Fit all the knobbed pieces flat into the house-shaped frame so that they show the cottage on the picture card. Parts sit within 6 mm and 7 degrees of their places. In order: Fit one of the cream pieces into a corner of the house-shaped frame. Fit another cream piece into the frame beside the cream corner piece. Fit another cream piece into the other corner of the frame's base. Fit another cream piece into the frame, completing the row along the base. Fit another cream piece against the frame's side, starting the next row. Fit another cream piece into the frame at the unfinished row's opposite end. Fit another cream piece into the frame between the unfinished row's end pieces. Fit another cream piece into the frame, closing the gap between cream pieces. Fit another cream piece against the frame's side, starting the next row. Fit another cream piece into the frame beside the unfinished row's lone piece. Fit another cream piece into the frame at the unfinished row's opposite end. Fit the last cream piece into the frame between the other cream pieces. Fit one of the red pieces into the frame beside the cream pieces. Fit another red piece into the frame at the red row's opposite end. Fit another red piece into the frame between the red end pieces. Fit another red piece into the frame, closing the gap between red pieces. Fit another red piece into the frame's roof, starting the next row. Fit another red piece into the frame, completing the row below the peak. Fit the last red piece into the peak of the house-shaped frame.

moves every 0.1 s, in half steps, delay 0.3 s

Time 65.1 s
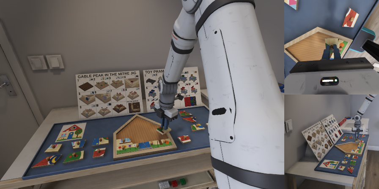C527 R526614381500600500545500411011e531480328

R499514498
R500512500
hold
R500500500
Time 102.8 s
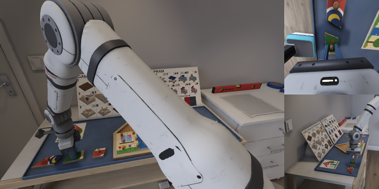C527 R421627352500600500464500593015e471501314

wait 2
R500488500
R503474501
R512448504
R530434510
R559440524500502500500
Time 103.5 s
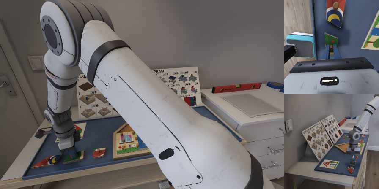C527 R421627353500600500464500593011e472501314

R587462534
R603484541
R607494541499502498500
R607500541499504498500
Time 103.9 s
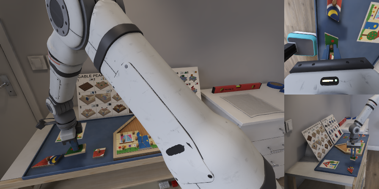C527 R429615356500600500465499594011e481490313

R608500543
R608500543500502500500
R608498543500502500500
R607498541499504498500
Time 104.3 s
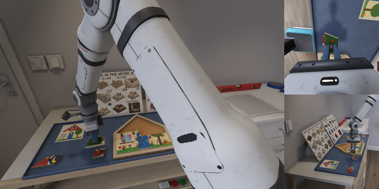C527 R448614363500600500466500594011e490487317

R607500541
R605500542502502499500
R607500541502502499500
R607498541500504500500
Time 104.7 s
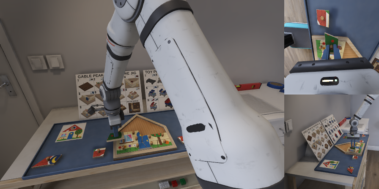C527 R472614372500600499468500595011e504483323

R608498543
R608500543499502498500
R605500542501502497500
R597502538501504497500
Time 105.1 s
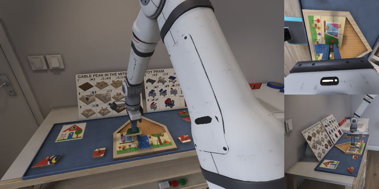C527 R491614379499600500469500595011e512482326

R587504534
R561508523
R536512514
R513514506
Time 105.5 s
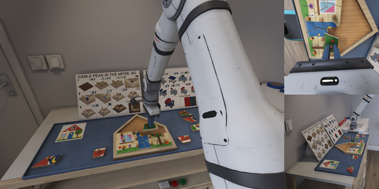C527 R512614388500600500471500596011e523483331

R505514502
R500510500
R500506500
hold
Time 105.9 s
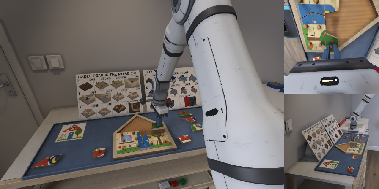C527 R521616391500600500472500596011e528485334

hold
hold
R500512500
R500524500500502500500
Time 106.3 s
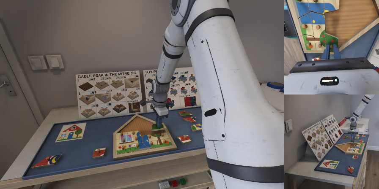C527 R521618391500600500472500596011e528486335

R500532500
R499528498
R501520497
R503512497
R504510499
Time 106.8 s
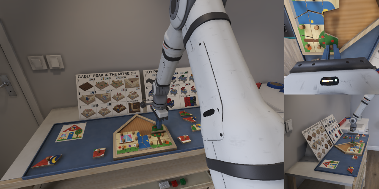C527 R521622391500600500473500596011e527488337

R502508499
R500506500
hold
hold
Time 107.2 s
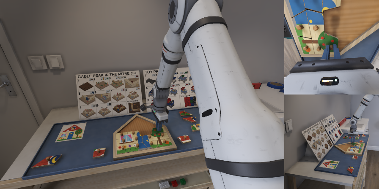C527 R521625391500600500472500596011e527490339

R500502500500500500514
R500502500500500500509
hold
hold
R500492500500500500509
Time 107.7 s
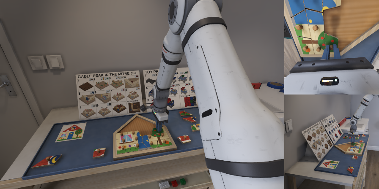C527 R522625391500600500473500596011e527490339

R500480500
R517468504
R546462507
R581468513
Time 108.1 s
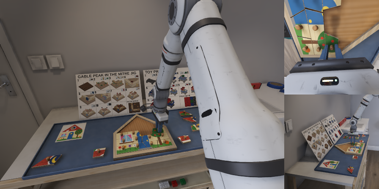C527 R522625391500600500473500596027e527490338

R606482516
R619496517
R621500518
R621500518
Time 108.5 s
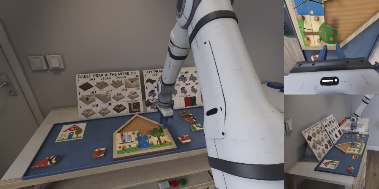C527 R530619392500600500473500596029e532487336

R621500518
R617502518
R608506517
R585510513
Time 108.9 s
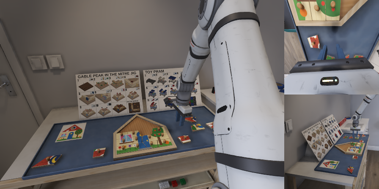C527 R553618395500600500472500596029e546488337

R555512508
R527512502
R510508503
hold
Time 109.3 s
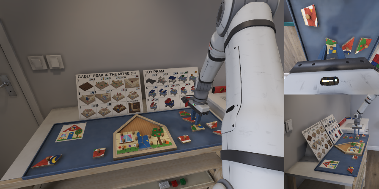C527 R575619399500600500472500596029e557492339

R500500500
hold
hold
R502500499
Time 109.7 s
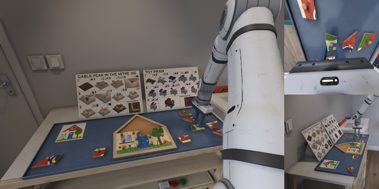C527 R579621399500600500472500596029e559494340

hold
hold
R500510500
R500522500
R500530500
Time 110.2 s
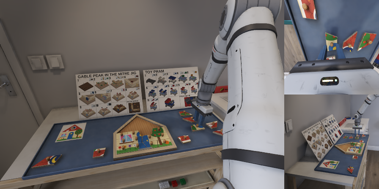C527 R579621399500600500472500596029e559494340

R500528500500500500470
R500520500
hold
R500502500
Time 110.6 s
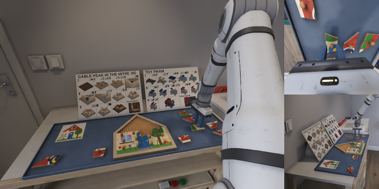C527 R579625399500600500472500596029e560496342

hold
hold
hold
hold
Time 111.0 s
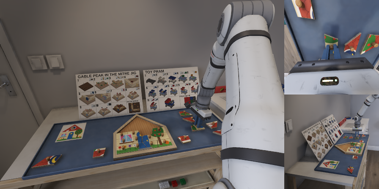C527 R579627399500600500473500596011e560498343

hold
R500486500
R497470499
R481444497500508500500
R463432493500522500500
R438442490500554500500
R419468487500586500500
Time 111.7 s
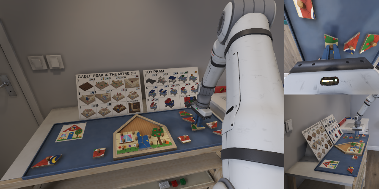C527 R579625399500600500473500596011e560496342

R410490486501606502500
R410496486501610502500
R414498485501610502500
R415498487500610500500
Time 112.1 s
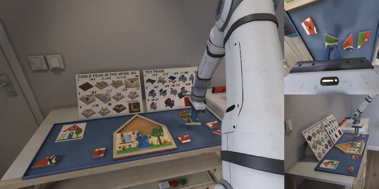C527 R568614397501600500506500600011e553488336

R413500488500612500500
R412500486501612502500
R414500485501610502500
R414500485501610502500
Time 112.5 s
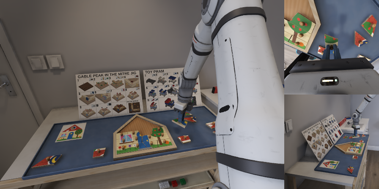C527 R550614395501600500573499568011e543485334

R414500485501610502500
R412500486501612502500
R413498488501612502500
R413498488501610502500
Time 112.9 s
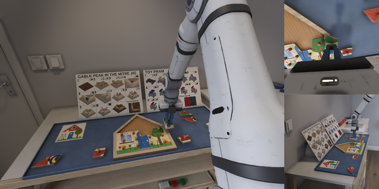C527 R533614392500600500600500498011e534484333

R419502487501604502500
R428504488500592500500
R449508492500570500500
R470512495500546500500
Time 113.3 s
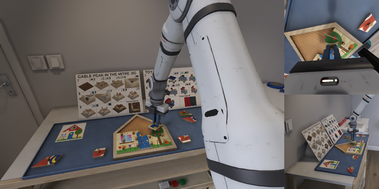C527 R515614390500600500571500430011e525484332

R488516498501522502500
R497516499
hold
R502504499500500500500
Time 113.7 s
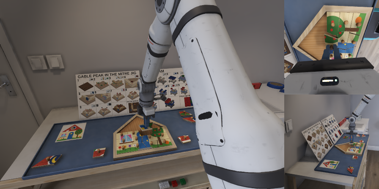C527 R504615388500600500528500404011e519485332

hold
R500502500
hold
hold
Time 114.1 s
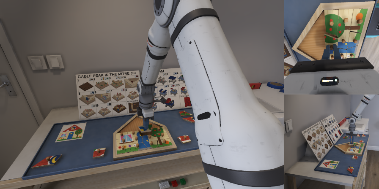C527 R504618388500600500525500403011e518486333

hold
R500512500
R500524500
R500530500
R501526497
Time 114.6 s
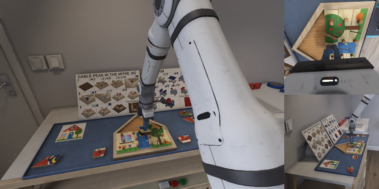C527 R504619388500600500525500403011e518487333

R501518497
R501514497
R500510500
R499508498
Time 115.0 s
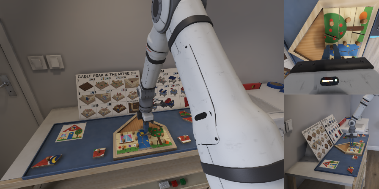C527 R504624388500600500525500403011e517489336

R500504500
hold
hold
R500502500500500500515
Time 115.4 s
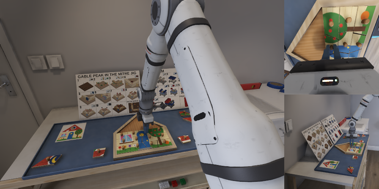C527 R504625388500600500525500403011e517491337

R500502500500500500510
hold
hold
R499492498500500500509
R499480498
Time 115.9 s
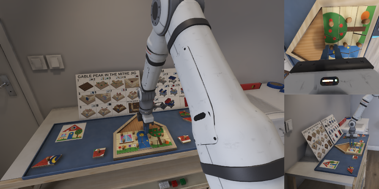C527 R504626388500600500525500403021e517491337

R514468503
R542460507
R574466511
R597480517
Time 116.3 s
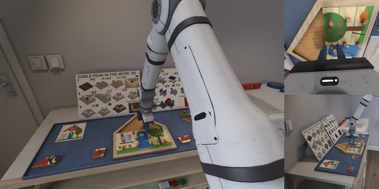C527 R504622388500600500525500403030e518489335

R611496518
R616500520
R618500519
R618500519501500497500
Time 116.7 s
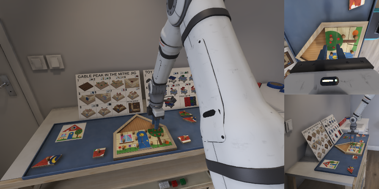C527 R522618391499600500525500403030e529486335

R618500519
R615500518
R615500518
R617500518
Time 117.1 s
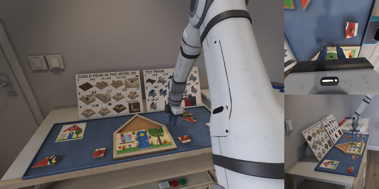C527 R543618394500600500525500403030e538487336

R618500519
R616500520
R616500520
R615500518
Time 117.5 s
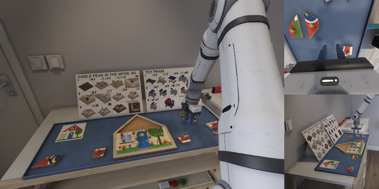C527 R566618397500600500525500403030e551490338

R613502517
R604506516
R581510513
R551514508
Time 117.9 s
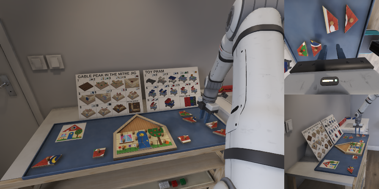C527 R592618401500600500525500403030e566496339

R523512504
R510506503
hold
hold
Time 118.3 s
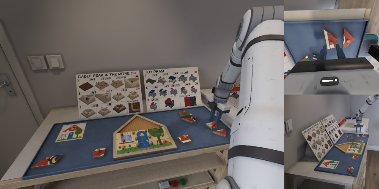C527 R604620403500600500525500403030e572501341

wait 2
R500512500
R500522500
R499530498
R500526500500500500470
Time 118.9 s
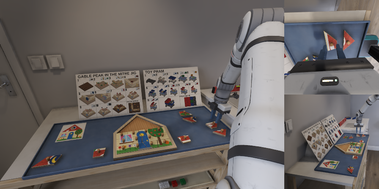C527 R604621404500600501525501403030e573502341

R499520498
R500510500
hold
hold
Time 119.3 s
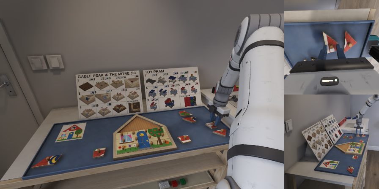C527 R604626403500600500525500403030e574504343

hold
hold
hold
R500500500
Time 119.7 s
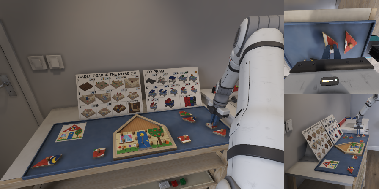C527 R604627403500600500525500403011e574505343

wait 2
R500488500
R498472501
R487448499
R469434497498494501500
R438442495498478501500
R409462494500458500500
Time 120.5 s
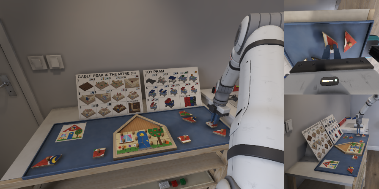C527 R604624404500600501525501403011e573504342

R390484490500440500500
R386494490500426500500
R386500490498420501500
R386500490498420501500
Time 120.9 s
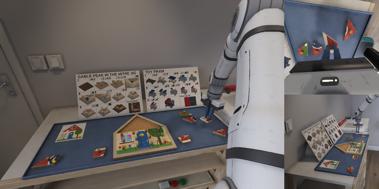C527 R590614403500600500543500410011e566495338

R386498490498420501500
R386498490500418500500
R386500490500418500500
R386500490498420501500
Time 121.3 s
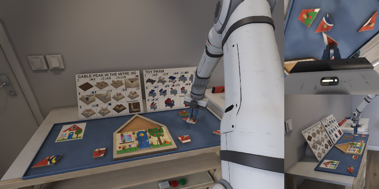C527 R564614401500600500587500452011e551489337

R387498492499420503500
R386500490499420503500
R386500490501418502500
R384500491500418500500
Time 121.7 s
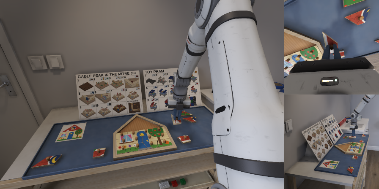C527 R544614399501600500600499499011e542487337

R387498492500420500500
R387500492500420500500
R387500492498420501500
R386500490498418501500
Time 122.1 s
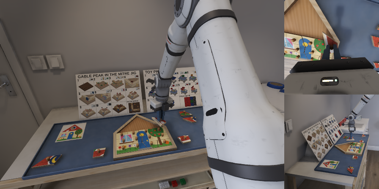C527 R521614397500600500585500553011e530487336

R386500490500418500500
R388500489501420502500
R395500491501426502500
R409504494498436501500
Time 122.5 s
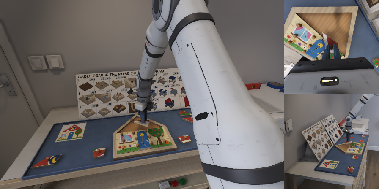C527 R499614396501600500543500590011e518488335

R436508496500452500500
R462512496500470500500
R484514498501486502500
R496516500
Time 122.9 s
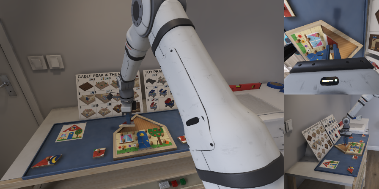C527 R479614394501600500495500600011e507491333

hold
R502506499500500500500
hold
hold
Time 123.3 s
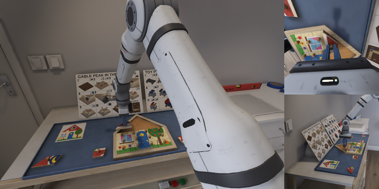C527 R475617394500600500486500599011e503494335

hold
R502512499
R502524499
R501532497
R499526498
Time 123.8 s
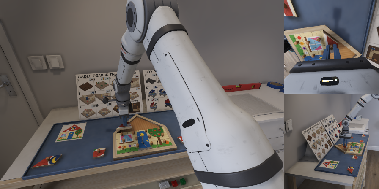C527 R475618394500600500486500599011e503494335

R499518498
R497514499
R497510499
R499508498
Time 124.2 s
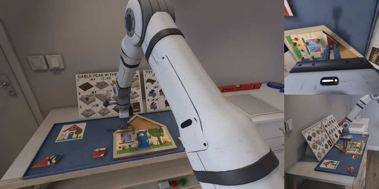C527 R475623394500600500486500599011e502497337

R500504500
hold
hold
R500502500500500500514
